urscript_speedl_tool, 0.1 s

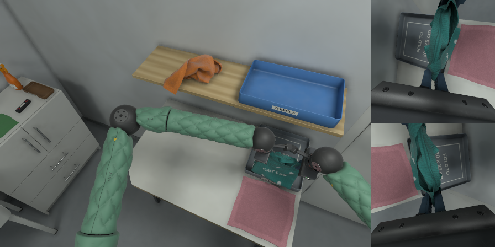R 410 871 421, 0 93 37, 40 -34 85, 8. L 287 870 478, 31 92 22, -40 34 -85, 8. Base. Camera 1072, -5 79 61, 100 7 0

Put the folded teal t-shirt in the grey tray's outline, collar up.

speedl(in_tool([-0.016, 0.046, 0.095, -0.14, 0.03, -0.01]), a=5) # right
rq_move(242) # right
speedl(in_tool([-0.019, -0.042, 0.090, 0.15, 0.02, 0.02]), a=5) # left
rq_move(244) # left
set_base([0.000, 0.000, 0.00])
